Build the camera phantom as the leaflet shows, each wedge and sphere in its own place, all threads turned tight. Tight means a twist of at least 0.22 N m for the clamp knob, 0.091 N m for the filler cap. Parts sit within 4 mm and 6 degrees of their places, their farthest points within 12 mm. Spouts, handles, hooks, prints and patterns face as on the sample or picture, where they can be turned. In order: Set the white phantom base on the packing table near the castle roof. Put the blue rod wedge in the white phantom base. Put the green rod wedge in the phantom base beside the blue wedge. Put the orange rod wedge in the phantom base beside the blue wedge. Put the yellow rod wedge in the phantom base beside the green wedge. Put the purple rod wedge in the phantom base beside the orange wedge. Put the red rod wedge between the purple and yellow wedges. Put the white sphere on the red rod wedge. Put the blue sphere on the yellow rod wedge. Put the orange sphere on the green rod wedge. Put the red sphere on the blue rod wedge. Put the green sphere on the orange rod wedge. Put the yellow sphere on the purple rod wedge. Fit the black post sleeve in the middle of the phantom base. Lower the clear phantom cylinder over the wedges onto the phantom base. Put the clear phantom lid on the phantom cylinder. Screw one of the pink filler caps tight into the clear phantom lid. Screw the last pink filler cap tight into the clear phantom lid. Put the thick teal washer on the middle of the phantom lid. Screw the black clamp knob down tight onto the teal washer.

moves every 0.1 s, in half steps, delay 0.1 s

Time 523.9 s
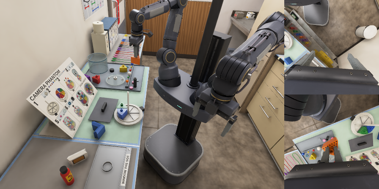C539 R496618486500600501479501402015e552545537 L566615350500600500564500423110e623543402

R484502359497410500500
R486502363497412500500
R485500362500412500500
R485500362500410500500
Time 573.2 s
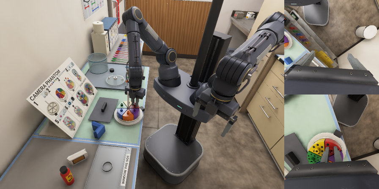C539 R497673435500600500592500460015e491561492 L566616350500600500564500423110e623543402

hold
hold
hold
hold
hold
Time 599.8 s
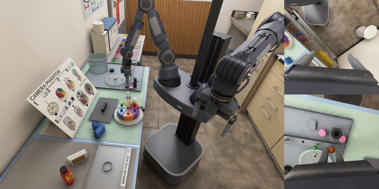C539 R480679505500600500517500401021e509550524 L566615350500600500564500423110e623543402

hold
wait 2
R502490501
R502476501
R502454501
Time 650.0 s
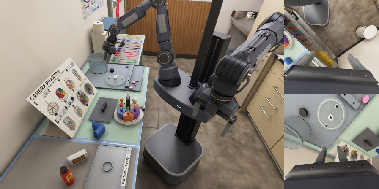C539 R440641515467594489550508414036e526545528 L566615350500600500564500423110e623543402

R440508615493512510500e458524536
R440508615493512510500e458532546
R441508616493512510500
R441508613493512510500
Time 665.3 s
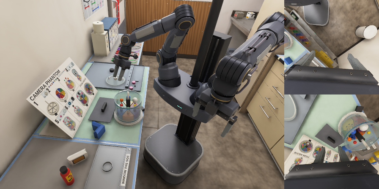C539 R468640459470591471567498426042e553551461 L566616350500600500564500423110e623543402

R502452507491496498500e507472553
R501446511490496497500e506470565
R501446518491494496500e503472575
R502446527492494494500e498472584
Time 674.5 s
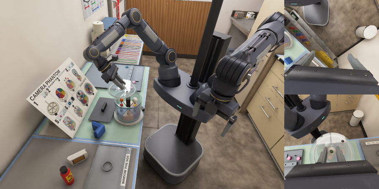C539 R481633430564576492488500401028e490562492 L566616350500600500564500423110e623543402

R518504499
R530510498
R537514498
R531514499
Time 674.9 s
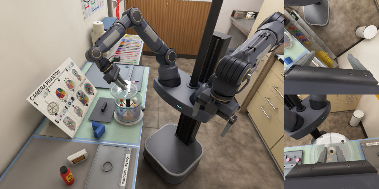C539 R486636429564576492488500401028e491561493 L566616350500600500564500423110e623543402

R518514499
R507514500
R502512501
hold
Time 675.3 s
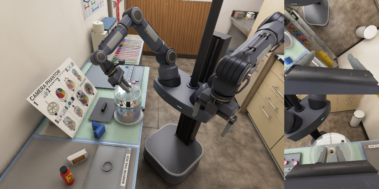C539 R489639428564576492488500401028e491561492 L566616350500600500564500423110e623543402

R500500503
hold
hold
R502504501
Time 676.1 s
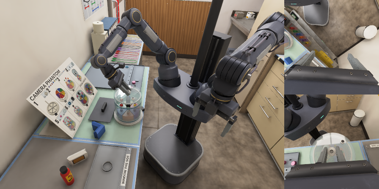C539 R489644428564576492488500401028e490562492 L566616350500600500564500423110e623543402

R500522503
R500514503
R502510501
R502506501
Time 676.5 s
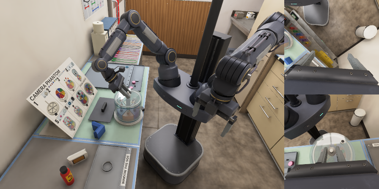C539 R489649429564576492488500401028e488564490 L566616350500600500564500423110e623543402

hold
hold
R500502503502500501510
R500502503502500501508
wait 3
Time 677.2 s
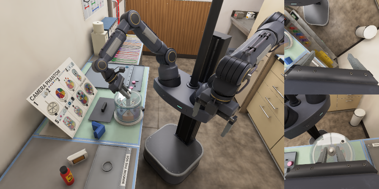C539 R489649428564576492488500401031e488564490 L566616350500600500564500423110e623543402

R503498502
hold
hold
hold
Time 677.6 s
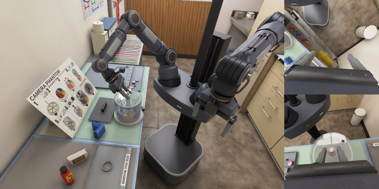C539 R489649429564577492487501401036e488564490 L566616350500600500564500423110e623543402

R502488501
R502474501497498500500
R499454502490488507500
R499442504482476514509
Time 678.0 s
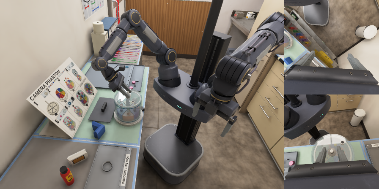C539 R489646429563577492489499401036e489563491 L566616350500600500564500423110e623543402

R499450514478470516500
R499470527478466516500
R499498547479464517500
R502518567477460520500
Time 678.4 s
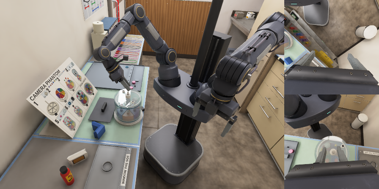C539 R489637433555583493514483402042e494558497 L566616350500600500564500423110e623543402

R501536591475452523500
R499544610472442527500
R499548620472434529500
R500552626474428531500
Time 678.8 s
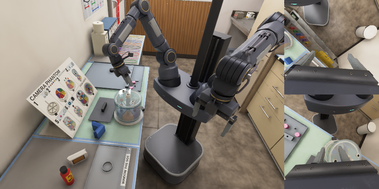C539 R489646453541591495554471421045e501552510 L566616350500600500564500423110e623543402

R501552624478426531500
R501550624484426531500
R500546618488428529500
R499542603491434526500
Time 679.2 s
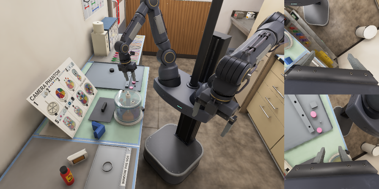C539 R489657481521598497592480466045e515547523 L566615350500600500564500423110e623543402

R498546579494442521500
R499552554498450519500
R497562530501454518500
R497564510501462516500
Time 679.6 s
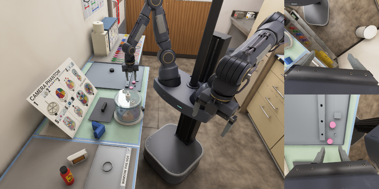C539 R488668496505600499600495507045e520546526 L566616350500600500564500423110e623543402

R500550500501476508500
R501528498500492503500
R502512501
R502504501
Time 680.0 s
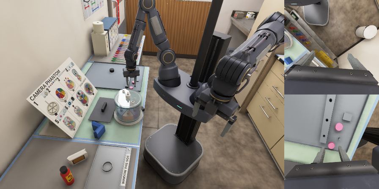C539 R488678496500600500598500522045e510549524 L566616350500600500564500423110e623543402

R502502501
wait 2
R502498501
R502498501500500500492
R502502501500504500500
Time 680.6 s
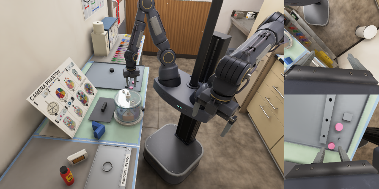C539 R488679496500600500598500521045e509550523 L566616350500600500564500423110e623543402

R502506501500508500500
R502512501500514500500
R500516500500520500500e480512497
R500522500500518500500e474514495
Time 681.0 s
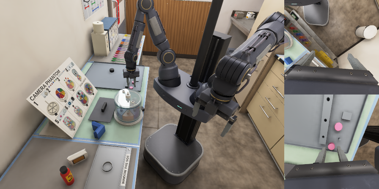C539 R488681496501600500599499513037e506551522 L566616350500600500564500423110e623543402

R500526503499514502500
R502524501499508502500
R502500501500500500500
hold
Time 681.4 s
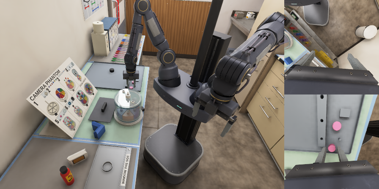C539 R488683496500600500600500507037e503552521 L566616350500600500564500423110e623543402

hold
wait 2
R502494501500498500500
R502488501500496500500
R502490501500486500500
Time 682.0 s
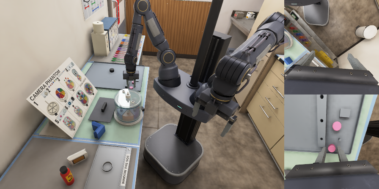C539 R488683496500600500600500507037e503552521 L566616350500600500564500423110e623543402

R502496501499474502500
R502500501499462502500
R503500500500452500500
R503498500500452500500
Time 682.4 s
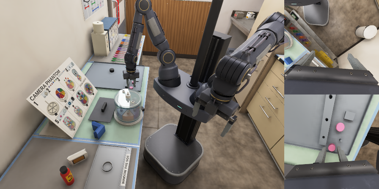C539 R488682496500600500595500530037e505552523 L566616350500600500564500423110e623543402

R502498501500458500500
R502504501500470500500
R502510501500482500500
R502514501
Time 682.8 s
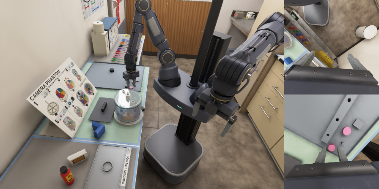C539 R488683496500600500584500555037e503553524 L566616350500600500564500423110e623543402

R502516501500498500464
R503510500
hold
hold
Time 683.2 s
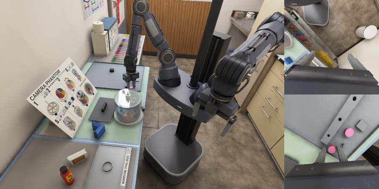C539 R488686496500600500582500557036e500555522 L566616350500600500564500423110e623543402

hold
hold
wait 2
R500488503
R500474503499498502500
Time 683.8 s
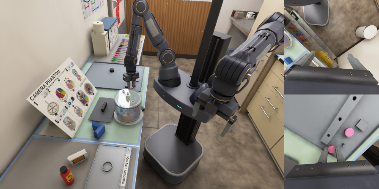C539 R488686496500600500582500557025e501555522 L566616350500600500564500423110e623543402

R502452501499480502500
R502436497500458500500
R499430482500446500500
R496432462500440500500
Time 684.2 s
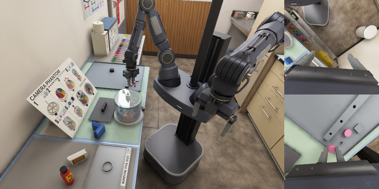C539 R488676496499600500572501569025e512549526 L566615350500600500564500423110e623543402

R493434437500430500500
R492436416500422500500
R490434401500416500500
R490428391498410499500
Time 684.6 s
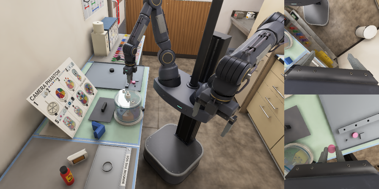C539 R486660480499600500521500598025e517547525 L566616350500600500564500423110e623543402

R490426389498410499500
R489430393500412500500
R490436404500420500500
R492444416500428500500
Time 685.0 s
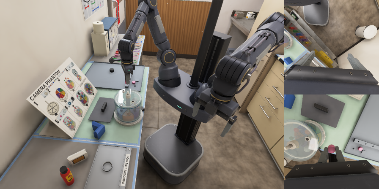C539 R483644456500600500456500590025e507550520 L566616350500600500564500423110e623543402

R494456435500444500500e457522474
R497470455499460502500e467518480
R498490476497474500500
R500506490500484500500
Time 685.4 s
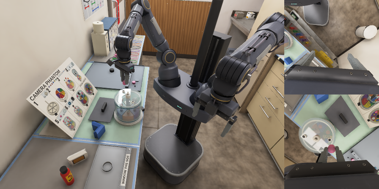C539 R481636443500600500425500566025e500553515 L566616350500600500564500423110e623543402

R500516497500492500500
R500518500
R500514503
R500506503
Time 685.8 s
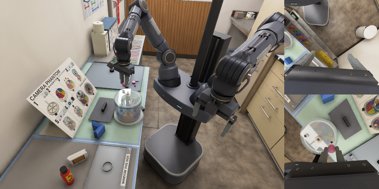C539 R481639442500600500422500562025e499554514 L566616350500600500564500423110e623543402

hold
hold
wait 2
R500504500
R498512496
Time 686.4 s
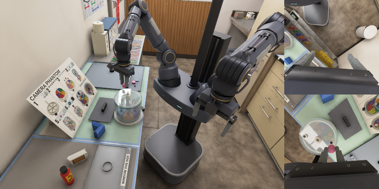C539 R481640442500600500422500562025e498555514 L566616350500600500564500423110e623543402

R496522492
R496526492
R496522495
R498518499
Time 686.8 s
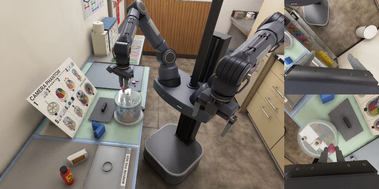C539 R480644441500600500422500562025e495557512 L566616350500600500564500423110e623543402

R502516501
R502512501
R502506501
hold
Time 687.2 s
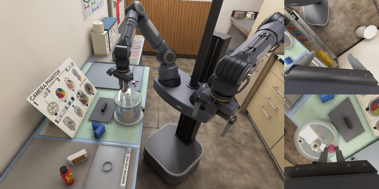C539 R480648440500600500422500562025e494558511 L566615350500600500564500423110e623543402

hold
R502502501500530500500
R502502501500562500500
R502502501498586499500
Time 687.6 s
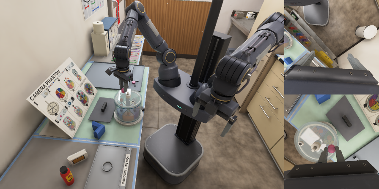C539 R480648440500600500432500574025e494557511 L566616350500600500564500423110e623543402

R502502501498602499500
R502502501500610500500
R502502501500612500500
R502502501500608500500
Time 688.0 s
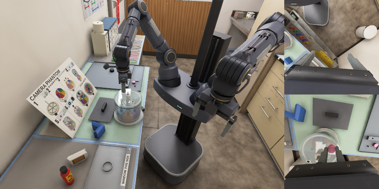C539 R480648440500600500501500600025e497555508 L566616350500600500564500423110e623543402

R502502501500608500500
R502502501500610500500
R502502501500610500500
R502502501500610500500
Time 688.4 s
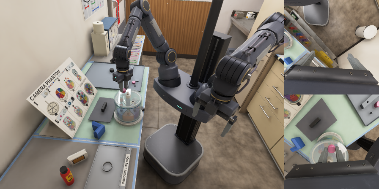C539 R480648440500600500580500560025e502552505 L566616350500600500564500423110e623543402

R500502500500612500500
R500502500500612500500
R502502501499610502500
R502502501499610502500
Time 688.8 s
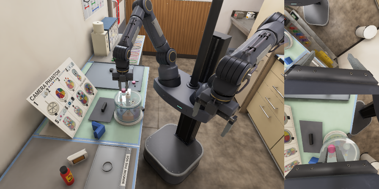C539 R479648440500600500600500492025e504550503 L566616350500600500564500423110e623543402

R502502501498610499500
R502502501498610499500
R502502501500608500500
R502502501500610500500
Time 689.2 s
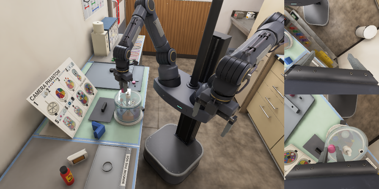C539 R479648440500600500563500422025e507549501 L566616350500600500564500423110e623543402

R502502501500612500500
R502502501500610500500e506496492
R502502501500610500500
R502502501498608499500
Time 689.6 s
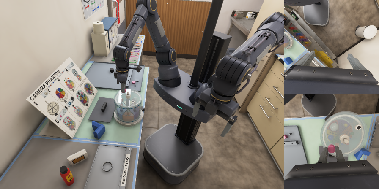C539 R479648440500600500484500401025e510547499 L566615350500600500564500423110e623543402

R502502501500610500500
R502502501500610500500
R502502501499606502500
R502502501500594500500
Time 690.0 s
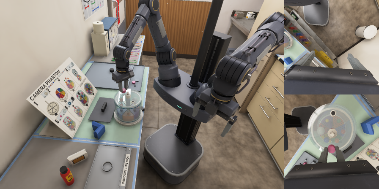C539 R479648440500600500417500444025e512546497 L566616350500600500564500423110e623543402

R502502501500574500500
R502502501500544500500
hold
R502502501500504500500
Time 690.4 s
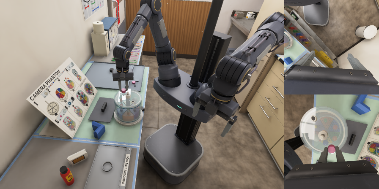C539 R479648440500600500401500485025e515545495 L566616350500600500564500423110e623543402

hold
hold
R502500501500500500510
R502500501500494500500
R502498501500470500500
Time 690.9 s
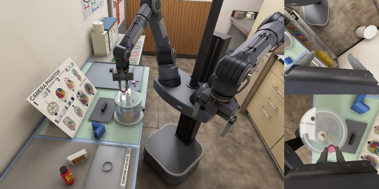C539 R479648440500600500401500486025e515545495 L566616350500600500564500423110e623543402

R502498501500444500500
R502498501500418500500
R500500503500400500500
R499500502500396500500
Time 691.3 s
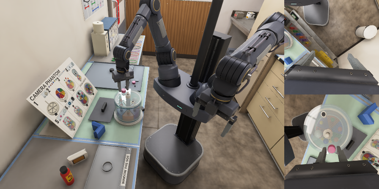C539 R480648440500600500414500448035e513546496 L566616350500600500564500423110e623543402

R500498500498392499500
R502498501498394499500
R502498501500394500500
R502500501500392500500
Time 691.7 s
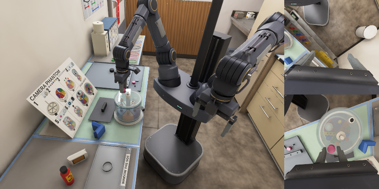C539 R479648440500600500477500403035e510547499 L566616350500600500564500423110e623543402

R502500501500394500500
R502500501499392502500
R502498501499392502500
R502498501500392500500
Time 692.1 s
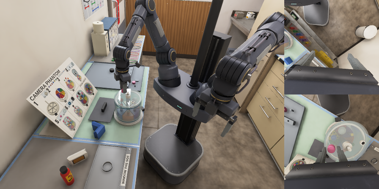C539 R479648440500600500554500416035e507548501 L566616350500600500564500423110e623543402

R502498501500394500500
R502500501500392500500
R502500504500392500500
R502498504500392500500
